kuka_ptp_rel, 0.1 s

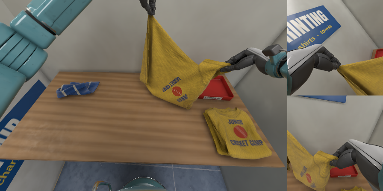R joints 85 85 -76 130 50 -50 98, 501 -306 312, 39 49 -78, 88 -46 14, 0, tips 15 39 125, 22 49 125, 4 46 125. L joints 97 12 -60 64 69 -52 8, 671 -29 447, 35 -32 -88, -66 59 -47, 0, tips 14 -47 123, 22 -49 125, 4 -46 124. Torso joints 329. Base. Head 0 50. Camera 138 0 580, 64 0 -77, 0 -100 0

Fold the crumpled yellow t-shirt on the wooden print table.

; hold
